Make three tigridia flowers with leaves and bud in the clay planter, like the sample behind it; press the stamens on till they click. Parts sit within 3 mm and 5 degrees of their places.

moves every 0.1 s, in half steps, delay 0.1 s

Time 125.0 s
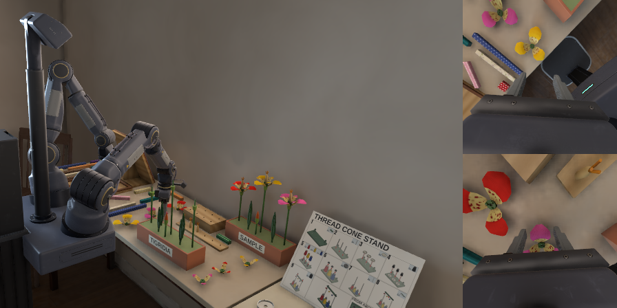C517 R439722712500600500505500400056e423610656 L384683682510599499485500401056e332562691

hold
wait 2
R498498498502500500497
hold
R500498498
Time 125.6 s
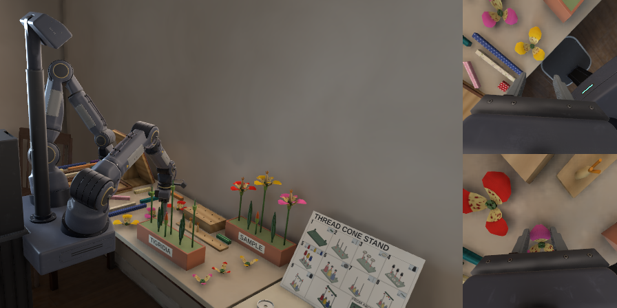C517 R438722712500600500505500400042e423610656 L384683682510599499485500401056e332562691

hold
hold
hold
R500480498
R504462494 L502500498
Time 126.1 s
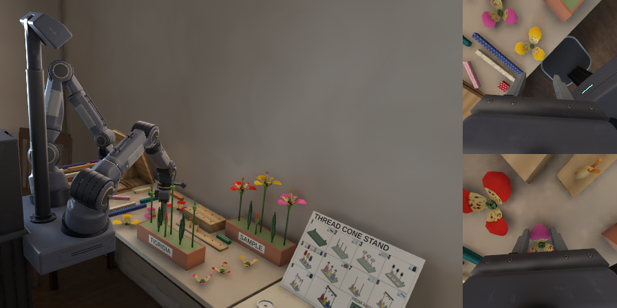C517 R439721712500600500505500400042e423610656 L384683682510599499485500401056e332562691

R518444478500502500500 L512512498500502500500
R533436459498506500500 L528530499500504502500
R549432445498508500500 L548550501500510506500
R555438437500508500500 L562564503502518508500
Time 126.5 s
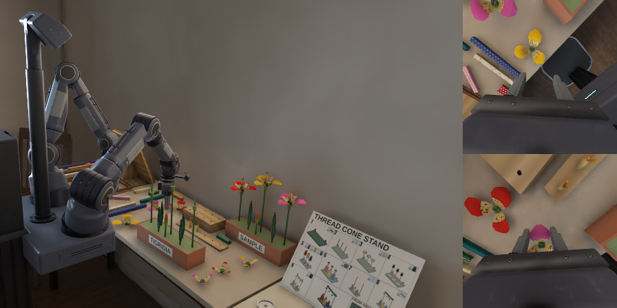C517 R444709707500600500502500400042e425601651 L388688682509600498483500401056e338564693

R559440431500508500500 L568572503502522508500
R558444429500506500500e535452441 L568572503504522508500e607566524
R559448431500506500500 L558562501504520506500e586562516
R561448431498508500500 L550552501502516506500e568554509
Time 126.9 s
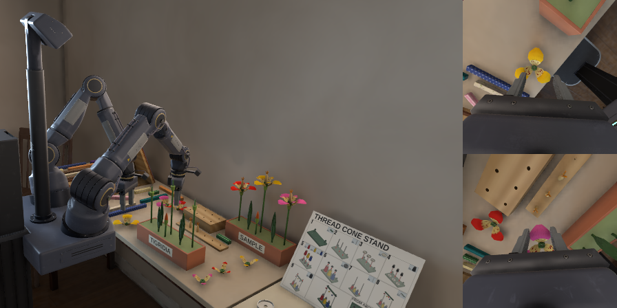C517 R457696692500600501497501400042e431588638 L403704683502600499468500405056e362576698

R558450429498508500500 L534536501e546538503
R560450427500508500500 L522524502e526524503
R558448427500508500500 L510510500
R556452429498506500500
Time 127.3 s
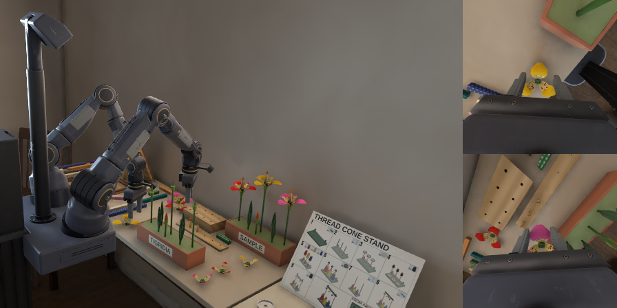C517 R470686677500600501490501400042e436580625 L410711683500600499463499407056e373585699

R558450425498506500500
R554452423500508500500
R548450421500508500500 L498500500500502500500
R542450419498508500500
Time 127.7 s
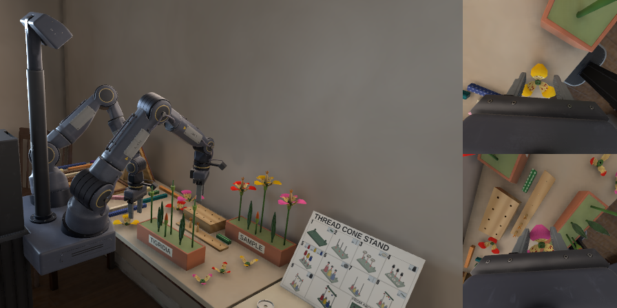C517 R482675660500600500485500401042e439574612 L410711683500600500463499407056e373585699

R532446415498508500500
R516444416500506500500 L498498498
R500440414500506500500 L498498498
R488440418500508500500
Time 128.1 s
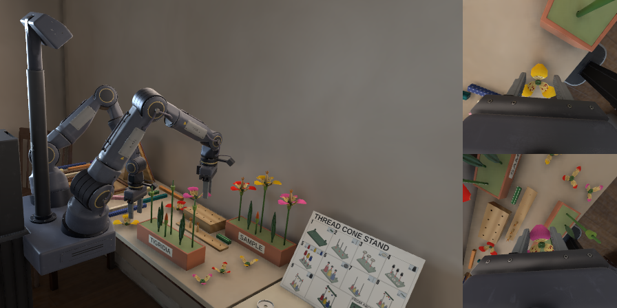C517 R488663642500600500480500402042e437568599 L410711683500600499462499408056e373586699

R483446430
R481456442498502500500
R485470460498502500500
R489480476
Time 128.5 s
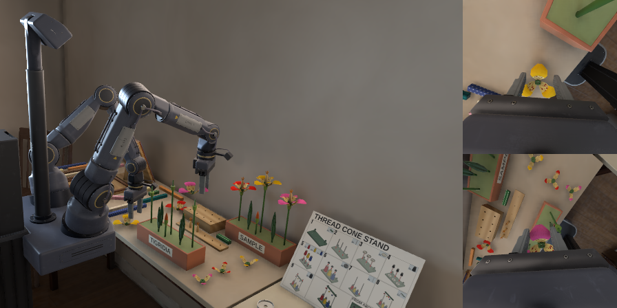C517 R485653628500600500477500403042e429562584 L410711683500600499462499408056e373586699

R494490488
hold
R498498500
hold
hold
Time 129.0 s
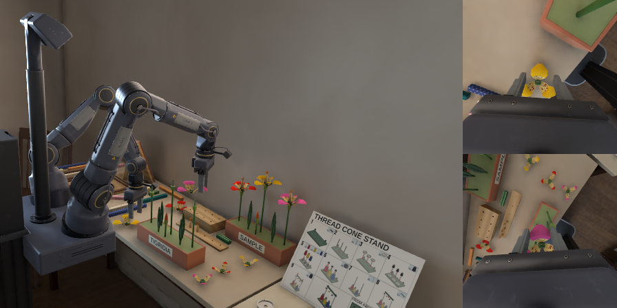C517 R484651625500600500476500403042e427561581 L410711683500600499462499408056e373586699

hold
hold
hold
hold
R496498500
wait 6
R504498486 L498512500
R511500472 L498524500
R517502462 L500534500502500498500
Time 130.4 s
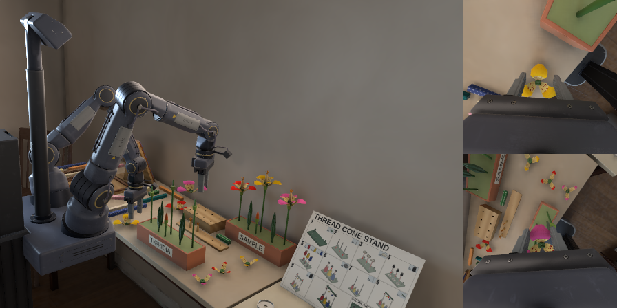C517 R485651625500600500476500403042e427561581 L410712683500600499462499408056e374586699

R519502458 L500538500
R515502466 L498530500
R508504480 L498520500500500500484
R500506492 L498510500
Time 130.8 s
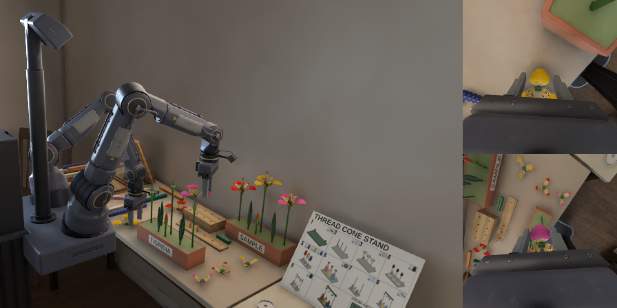C517 R489652616500600500476500403042e427562579 L411720683500600500462500407056e380591698

R498508498
R498508500
R498508500
R498508500
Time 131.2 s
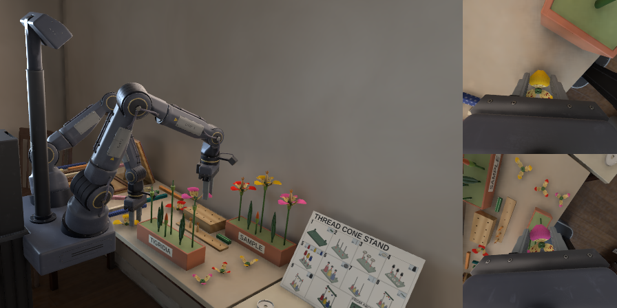C517 R489654615500600500476500403042e428562579 L411721683500600500462500408043e381592698

R496506500 L498498500500500500497
hold
hold
R498498498
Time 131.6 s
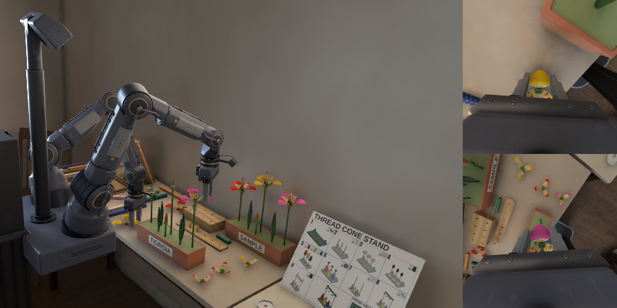C517 R489655616500600500476500403042e428562580 L411721683500600500462500408042e381592698

hold
hold
hold
R498508500
R498518500502502498500
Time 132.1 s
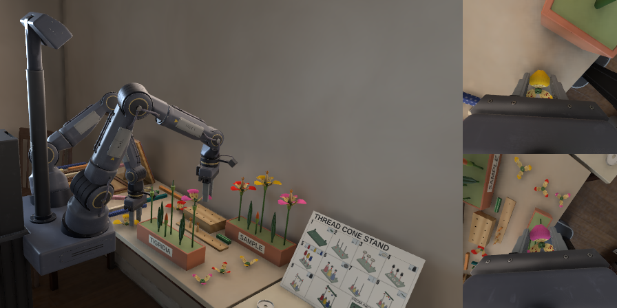C517 R489655615500600500476500403042e428562580 L411721683500600500462500408042e381592698

R498520498
R496516498500502498511
hold
R498502500500500500500
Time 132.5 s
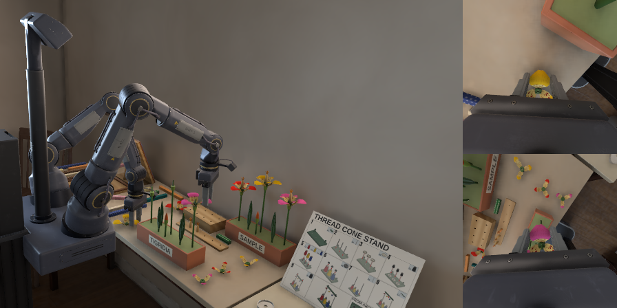C517 R489660615501600500475500403042e429562580 L411721683500600500462500408042e381592698

hold
R498498500
hold
hold
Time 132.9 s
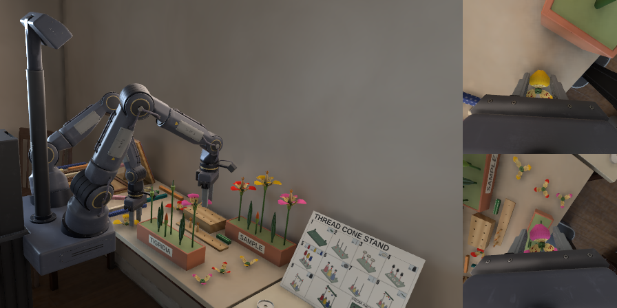C517 R490660615501600500475500403053e430563581 L411721683500600500462500408042e381592698

hold
hold
hold
R496484500 L498480500
